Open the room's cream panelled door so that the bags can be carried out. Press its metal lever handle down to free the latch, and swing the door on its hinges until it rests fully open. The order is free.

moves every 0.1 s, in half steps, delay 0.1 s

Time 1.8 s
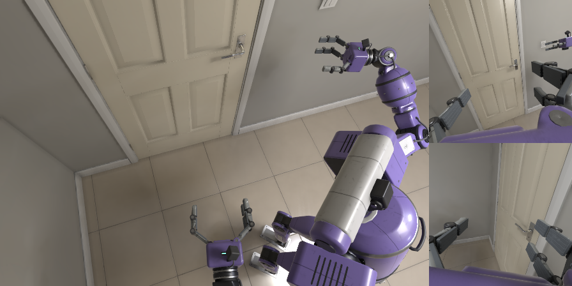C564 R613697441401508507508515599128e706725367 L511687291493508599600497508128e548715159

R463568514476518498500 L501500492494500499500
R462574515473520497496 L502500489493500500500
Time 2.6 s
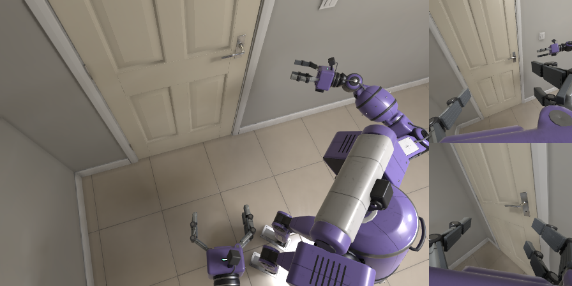C564 R595727446407514534536551578120e708726362 L512687285493520598600498507128e550712157

R459556508477526506500 L502502482490500500500
R457552506477528509500 L502500482489500498500
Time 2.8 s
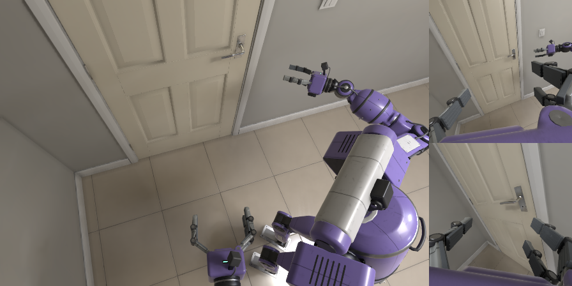C564 R591734447410515541542558570117e708723363 L512688284493524597600498508128e550711157

R457548506478528511497 L502500482489500498500
R457542506478526511495 L502500482489502498500
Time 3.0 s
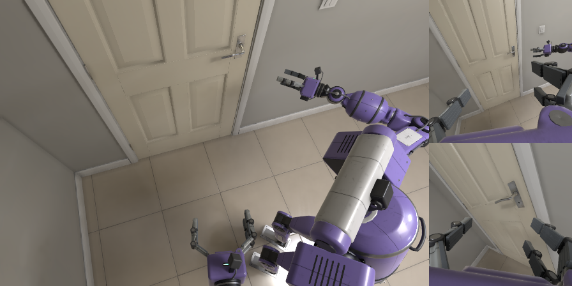C564 R586739448414515549546566560115e708716369 L512687281493528596600497508128e551710156

R459538508478528511500 L502502482487502499500
R457534506480528510497 L502502482488500501500
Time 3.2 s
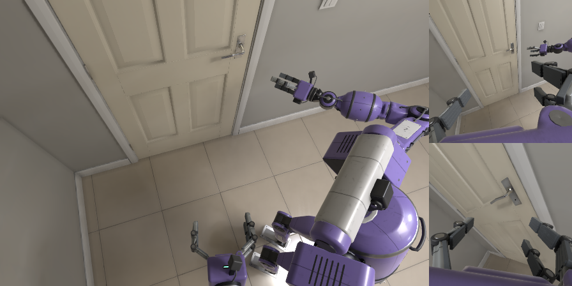C564 R581744448419515556548573549112e705710377 L512687279494532595600497507128e551709156

R456528507480528510500 L502502482490500500500
R454520508479526512500 L502500482489500498500
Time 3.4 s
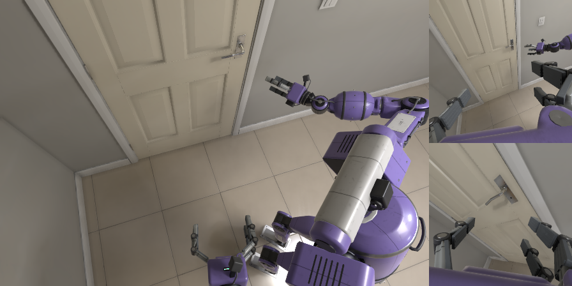C564 R577747449425516564549578538109e699706385 L513688277494536593600498508128e551708156

R455514510479526512500 L502500482487500499500
R455510510481528511496 L502500482487502499500
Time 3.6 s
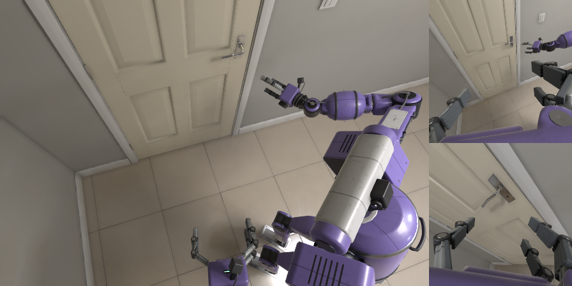C564 R572749450430518570548583527109e693707392 L513688275494540591600497508128e551707156

R453502510482528513500 L501500484489502498500
R451496511481526514500 L501502484490500500500
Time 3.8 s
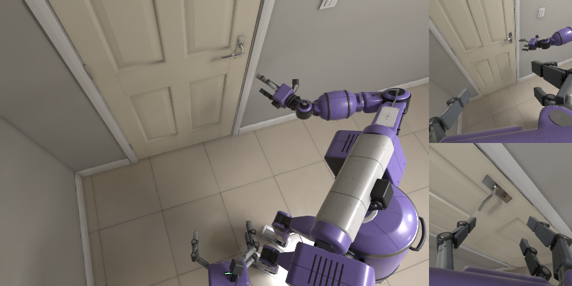C564 R567750451438520576547587516105e686709397 L513688273495545589600498507128e551706156

R449490512481524514500 L501502484492500499500
R451484514481526514496 L502500486492500499500
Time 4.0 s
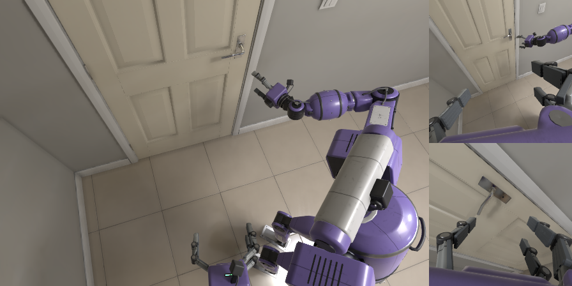C564 R561750453444522580542590504105e679714402 L513688271495548588600498507128e551705155

R450476516479526515500 L501500487493500500500
R448470518479524515500 L499502488493500500500
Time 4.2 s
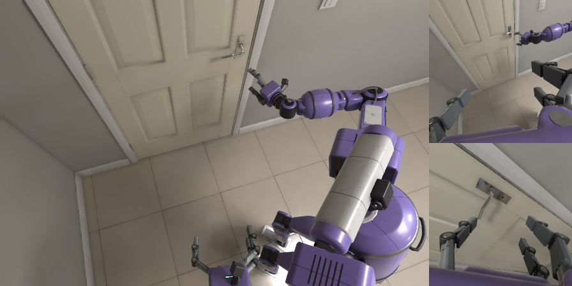C564 R556748454451525583537593493101e671718405 L513688270495550586600498507128e551704155

R448466518481524514500 L502500489493502500500
R448460518481524514500 L503500490494502499500
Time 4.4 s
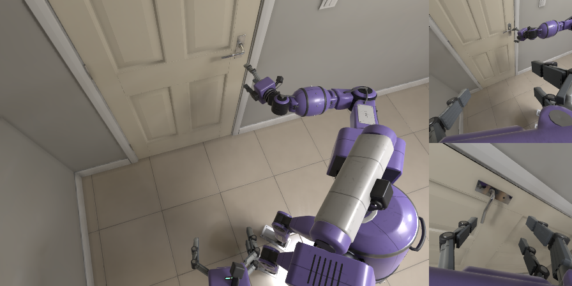C564 R550744456457529586530594483101e662722408 L513688268495553585600498507128e551703155

R451458518481522514500 L501500492494500499500
R457460516482520513500 L500502493494500499500
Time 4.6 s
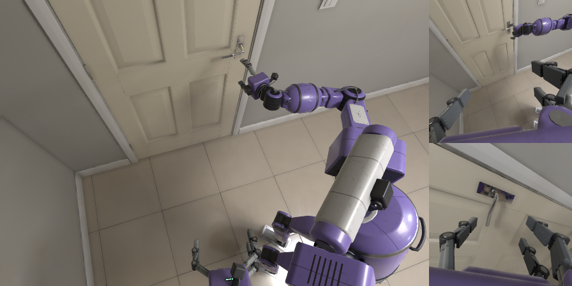C564 R544740458464534587523594473101e653725411 L514688267496554584600498507128e551703155

R465464513485516511500 L500500493496500501500
R475472510490512507500 L500500493497500500500
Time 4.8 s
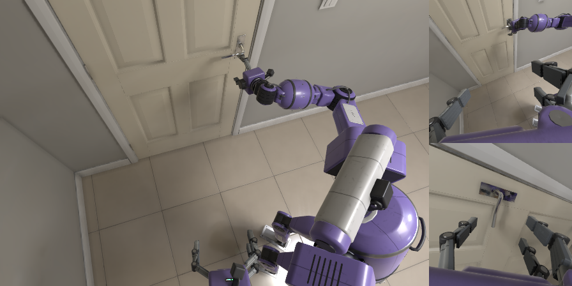C564 R540735460469538587517592466101e644727412 L514688267496556583600498507128e550702155

R486480508494506505500 L501500494497500500500
hold
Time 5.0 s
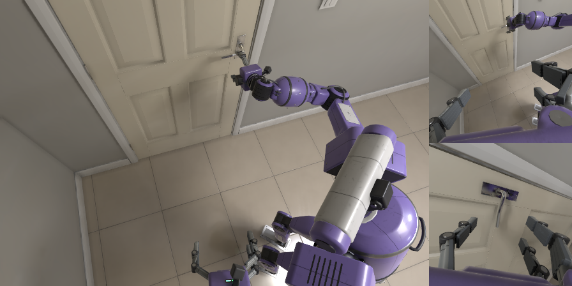C564 R537733461471540587513591462101e637728413 L514688266496557582600498507128e550702155

hold
R500502503500500500460
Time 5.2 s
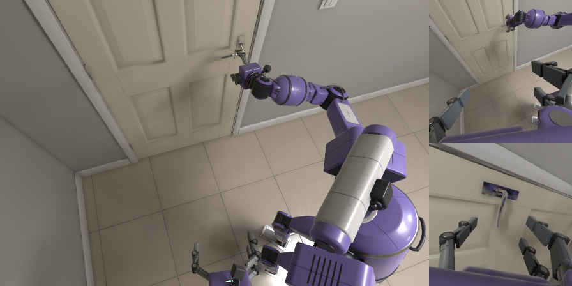C564 R537732461471541586513591461101e636728413 L514688266496558582600498507128e550701155

R492510520500500500460
R485520541502500499460
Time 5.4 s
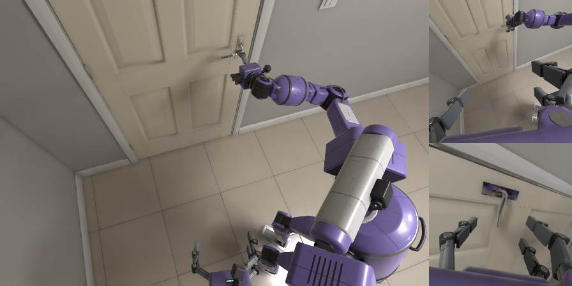C564 R537732462471541586513591461101e636728413 L514688266496558582600498507128e550701155

R482528557
R480532564501500502460
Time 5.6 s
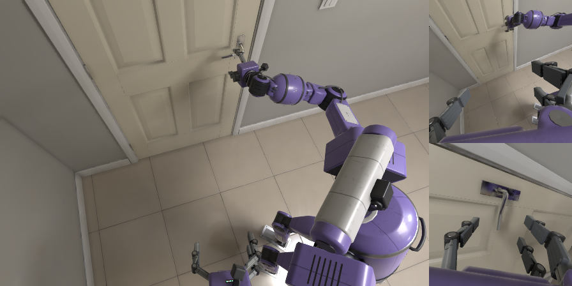C564 R535735467472541587513591461086e635728413 L514688266496558582600498507128e550701155

R480530561501500502475
R484524553
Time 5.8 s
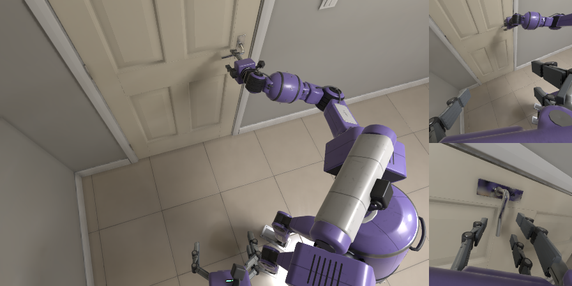C564 R532739475472541587513591461061e633729413 L514688266495558582600498507128e550701155

R488518538
R492512526
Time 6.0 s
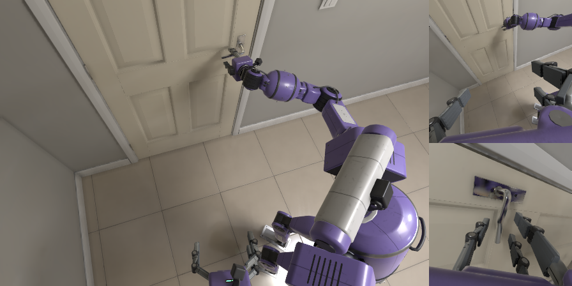C564 R531741480472540587513591462052e631730413 L514688266495558582600498507128e550701155

R498508514
hold
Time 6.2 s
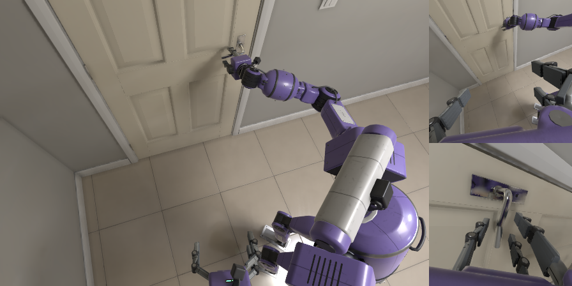C564 R530742482472540587513591462052e629730413 L514688266496558582600498507128e550701155

hold
R500498500500500500460
R500500500500500500460
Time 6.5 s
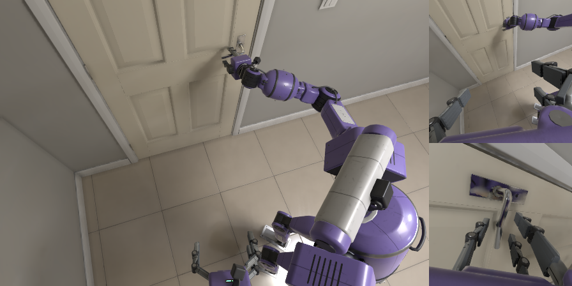C564 R530742483472540587513592462052e629730413 L514688266496558582600498507128e550701155

R500500500500500500460
hold
hold
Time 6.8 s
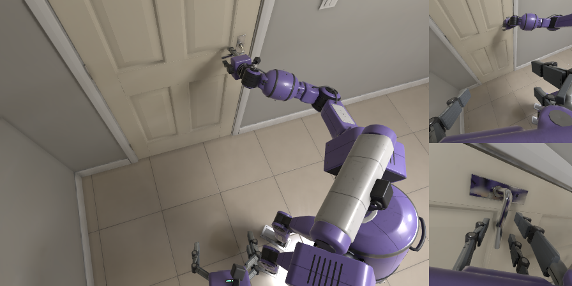C564 R530743483472540587513592462052e629730413 L514688266496558582600498507128e550701155

hold
hold
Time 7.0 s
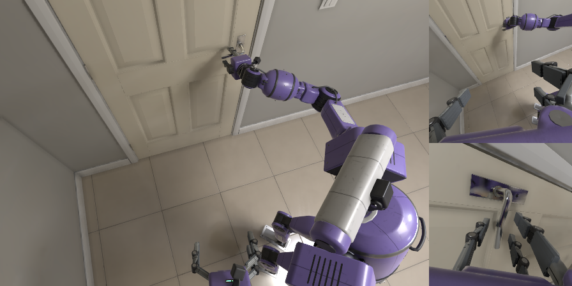C564 R530742483472540587513592462047e629730413 L514688266496558582600498507128e550701155

R500500500500500500460
hold
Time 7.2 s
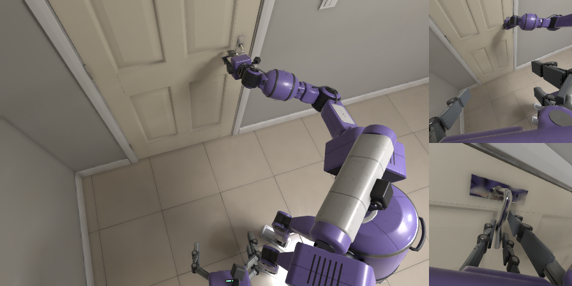C564 R530742483471540587513592462019e629730413 L514688266496558582600498507128e550701155

R500502500498500501500
hold
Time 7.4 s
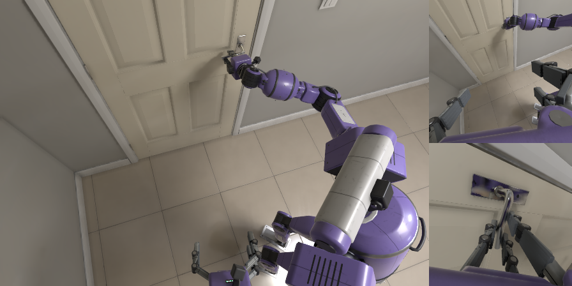C564 R530742482472540587514591462018e629730413 L514688266496557582600498507128e550701155

hold
hold
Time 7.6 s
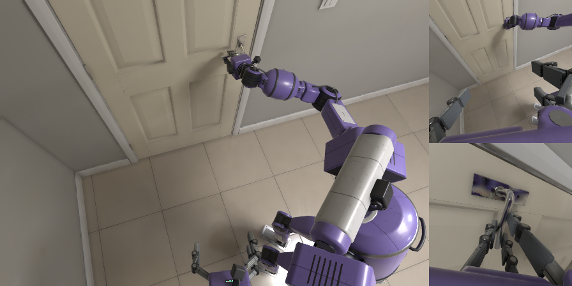C564 R530742482472541587516591462017e629730413 L514688266496557582600498507128e550701155

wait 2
R498506501500502503500
R498512501503502493500
R501518502507502483500
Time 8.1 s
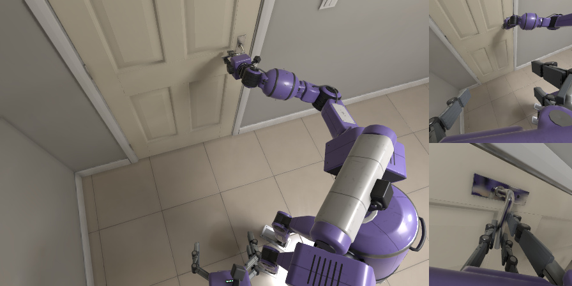C564 R530742482472541587516591462017e629729413 L514688266496557582600498507128e550701155

R501524502510502473500
R504526502511502470500
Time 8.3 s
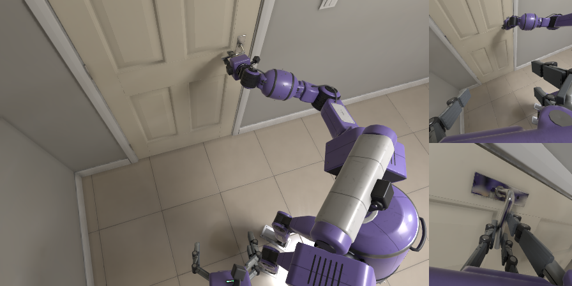C564 R530743482475541588523591465017e628729414 L514688265496557582600498507128e550701155

R505526504512502469500
R508526504513502466500
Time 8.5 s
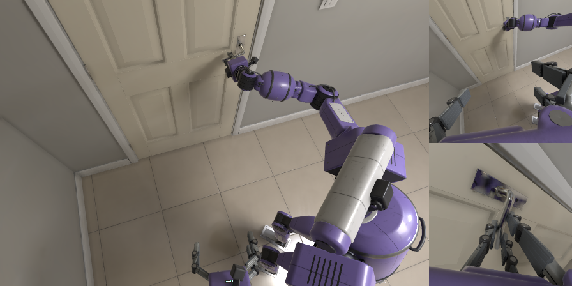C564 R530746483479540589534589468017e626728414 L514688266496558582600498507128e550701155

R511526505513502466500
R511524505511502467500
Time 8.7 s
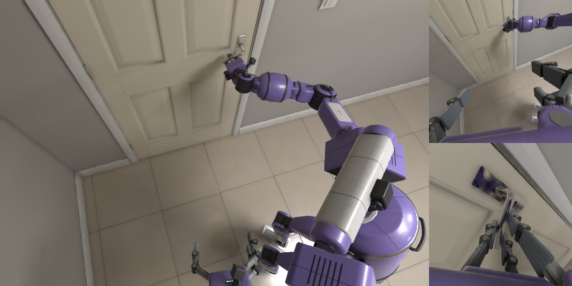C564 R531748483485538591545585472017e624728414 L514688265496558582600498507128e550701155

R511522505509502471500
R512516499508504480500
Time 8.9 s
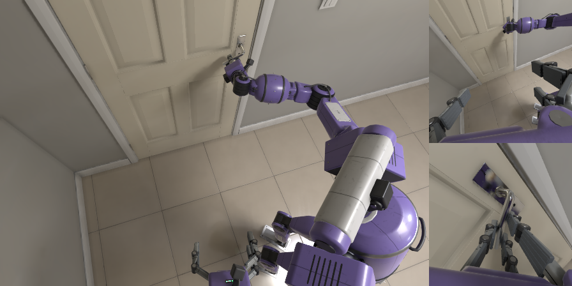C564 R532750483489536593556580476017e622728414 L514688266496558582600498507128e550701155

R510510490503504490500
R510506476500508497500
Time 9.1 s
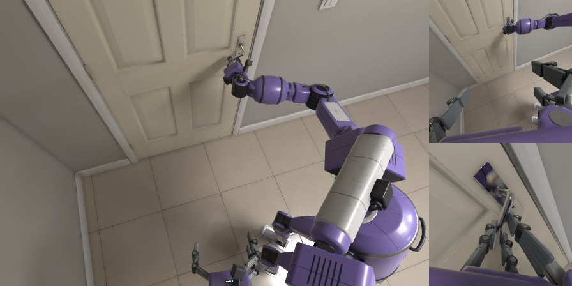C564 R533751483492534594562575478017e621728414 L514688266496558582600498507128e550701155

R512504462500510500500
R513502446501510504500
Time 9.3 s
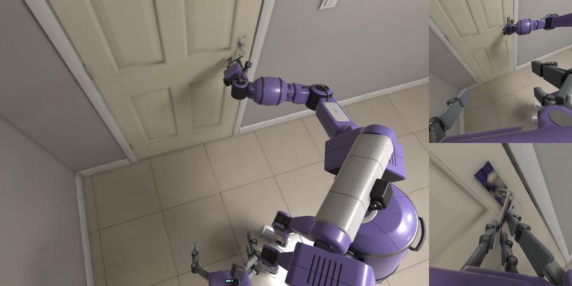C564 R533752481495534594563574477017e620728414 L514688266496558582600498507128e550701155

R512500435498512511500
R508494430497514520500
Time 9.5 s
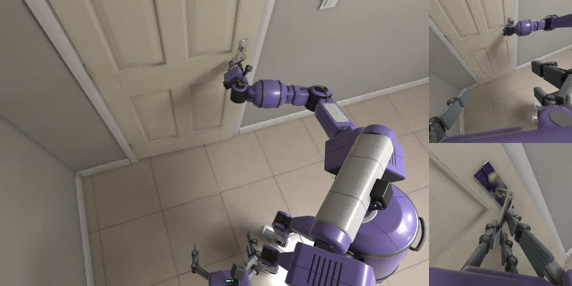C564 R534751475498534594561575474017e620730413 L514688266496558582600498507128e550701155

R504492430494512526500
R502488434495512531500
